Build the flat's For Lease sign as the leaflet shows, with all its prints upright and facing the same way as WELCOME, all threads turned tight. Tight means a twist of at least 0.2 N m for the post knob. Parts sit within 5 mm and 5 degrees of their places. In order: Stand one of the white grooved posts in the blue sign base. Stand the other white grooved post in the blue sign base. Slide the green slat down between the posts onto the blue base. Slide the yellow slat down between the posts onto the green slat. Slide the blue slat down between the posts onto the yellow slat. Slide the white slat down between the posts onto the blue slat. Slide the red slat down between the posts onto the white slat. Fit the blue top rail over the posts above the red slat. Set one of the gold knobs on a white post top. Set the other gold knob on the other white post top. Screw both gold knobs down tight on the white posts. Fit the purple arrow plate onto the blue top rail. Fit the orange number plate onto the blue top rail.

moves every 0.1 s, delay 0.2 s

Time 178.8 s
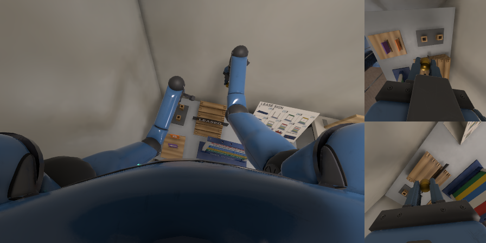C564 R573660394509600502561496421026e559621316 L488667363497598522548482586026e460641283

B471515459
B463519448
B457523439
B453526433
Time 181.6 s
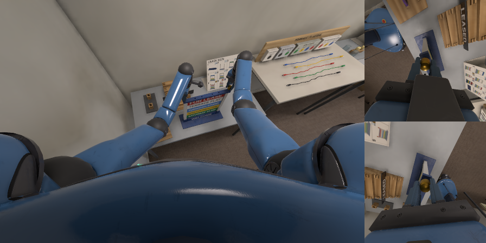C564 R580671398500600500573500432026e564616319 L500670374499600501524500597026e469626302

L500500500500500500500
L500500500
R500500500
hold
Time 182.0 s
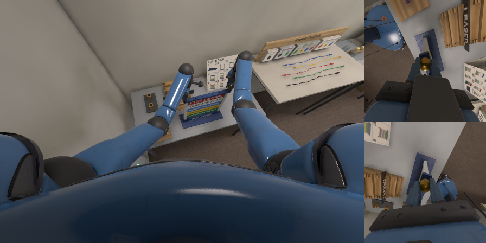C564 R580671398500600500573500432026e565616319 L501671374500600500522500597026e469626302

L500500499
L500502499
L501503499
L501504500
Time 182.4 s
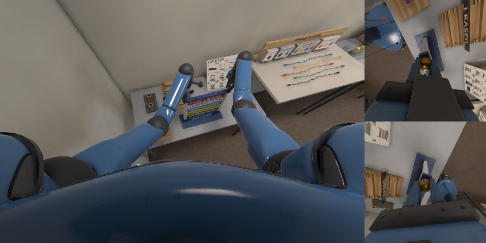C564 R580671398500600500573500432026e564616320 L501671374500600500522500597026e469626302

L500504500
L500504500
L500504499
L500504499
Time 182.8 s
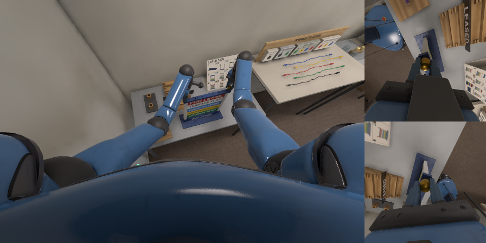C564 R580671398500600500573500432026e564616319 L501673374500600500523500597026e469626302

L499503500
L500499500
hold
hold
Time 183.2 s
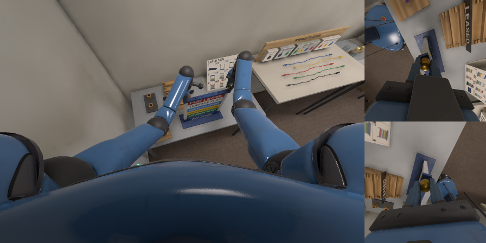C564 R580671398500600500573500432026e564616320 L501675375500600500522500597026e469626302

hold
hold
hold
hold
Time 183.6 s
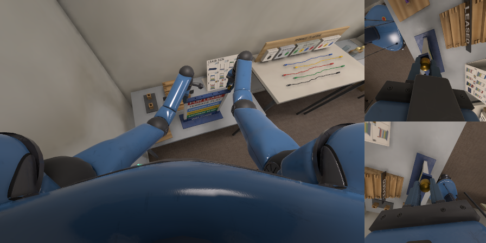C564 R580671398500600500573500432026e564616319 L501675374500600500523500597026e469626302

R500500499
R500502500
R500504500
R500504500
R500505499
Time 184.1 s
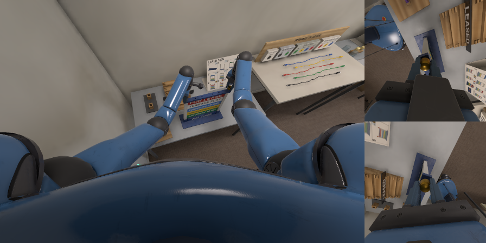C564 R580672398500600500573500432026e564616320 L501675374500600500523500597026e469626302

R500504499
R500504499
R500504500
R499503500
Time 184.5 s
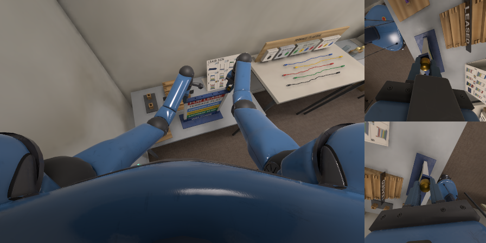C564 R580674398500600500573500432026e564617319 L501675374500600500523500597026e469626302

hold
R500499500
hold
hold
hold
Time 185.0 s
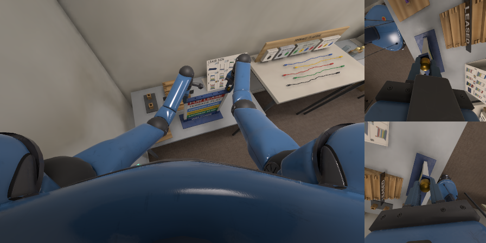C564 R580675398500600500573500432026e564616320 L501675374500600500523500597026e469626302

R500499499
hold
hold
R499499500500514500500 L500499500500512500500
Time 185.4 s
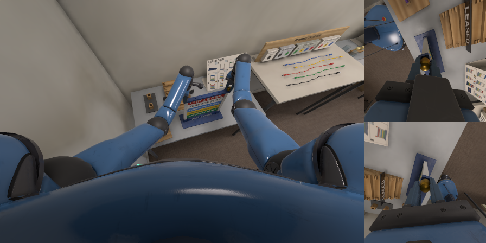C564 R580675398500600500573500432026e564617319 L501675374500600500523500597026e469626302

R499499500500537500500 L500499500500532500500
R499499500500551500500 L500500500500543500500
R500499500500554501500 L500500499500546500500
R500500500501555501500 L500500499500547500500
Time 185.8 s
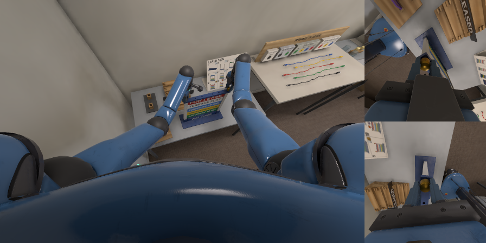C564 R580675398500600500524500403026e564616320 L501675375500600500566500575026e469626302

R500500500501555500500 L500500500500547500500
R499500500500555500500 L500500500500546499500
R500500501500555500500 L500500500500546499500
R500500501500555500500 L500500500500547500500
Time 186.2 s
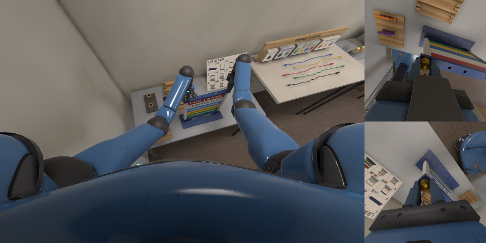C564 R580675398500600500452500412026e564616320 L501675375500600500597500522026e469626302

R500500500500555500500 L501500500500547500500
R500500500500555500500 L501500500500547499500
R500500500500555500500 L500500500500546499500
R500500500500555500500 L500500500500546500500
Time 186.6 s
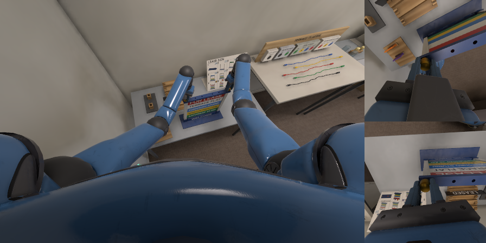C564 R580675398500600500403500477026e564616320 L501675375500600500588500453026e469626302

R501500500500555500500 L500500499500547500500
R501500500500555500500 L500500499500547500500
R501500500501555500500 L500500500500547500500
R500500499501554500500 L500500500500546500500
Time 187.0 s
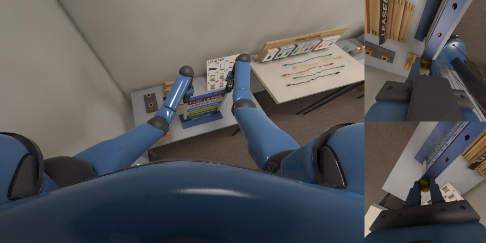C564 R580675399500600500418500558026e565616320 L501675374500600500535500406026e469626302

R500500499500555500500 L500500499500546500500
R500500500500555500500 L500500499500547499500
R500500500500555500500 L500500500500547499500
R500500500501555500500 L500500500500546500500
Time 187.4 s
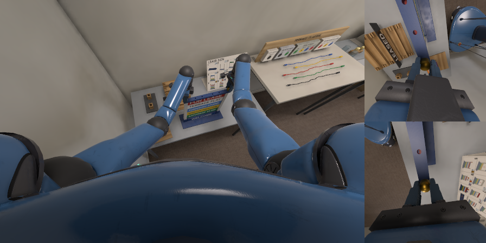C564 R580675398501600500488500599026e564616320 L501675374500600499465500406026e469626302

R500500499501555500500 L500500500501546500500
R500500499501554501500 L500500500501547500500
R500500500500554500500 L500500500500547500500
R500500500500555500500 L500500500500547500500
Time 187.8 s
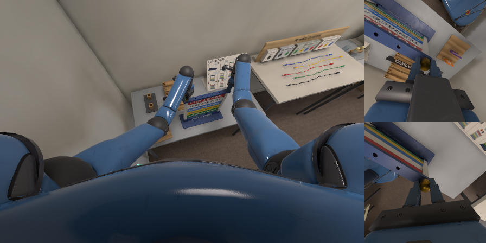C564 R580675398500600500566500575026e565616320 L501675374500600500412500452026e469626302

R500500500500555500511 L500500500500546499511
R500500499500541500500 L500500500500534499500
R500500500500518500500 L500500500500515500500
R500500500500504500500
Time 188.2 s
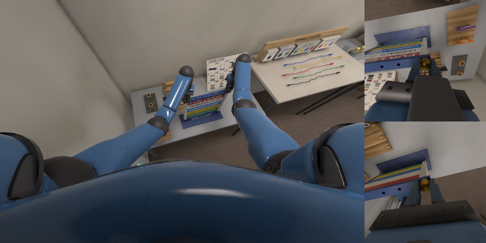C564 R580675398500600500600500507026e565616320 L501675374500600499401500516026e469626302

hold
hold
hold
hold
R500499499500475500500 L500500499500476500500
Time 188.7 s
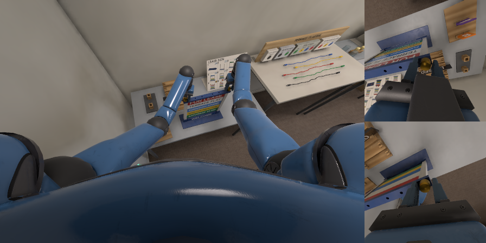C564 R580675398500600500600500506037e565616320 L501675374500600499401500516037e469626302

R500499499500451500500 L500500499500451500500
R500500500500443500500 L500499499500443500500
R500500500500442500500 L500499500500442501500
R500499500500442500500 L500500500500442501500
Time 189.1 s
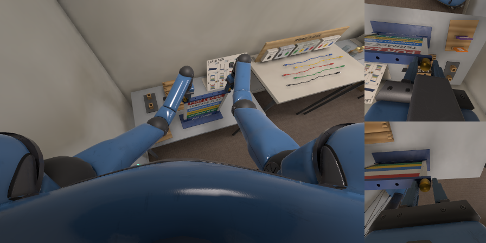C564 R580675398500600500580500560037e565616320 L501675374500600499409500459037e469626302

R500500500500442501500 L500500500500442500500
R500500500500442501500 L500499499500442500500
R500499499500442500500 L500499499500442501500
R500499499500442500500 L500500500500442501500
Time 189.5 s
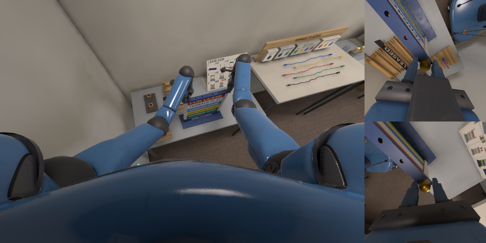C564 R580675398500600500503500600037e565616320 L501675374500600499474499403037e469626302

R500500500500442500500 L500499500500442500500
R500500500500442500500 L500499500500442500500
R500499500500442500500 L500500500500442501500
R500499500500442500500 L500500500500443501500
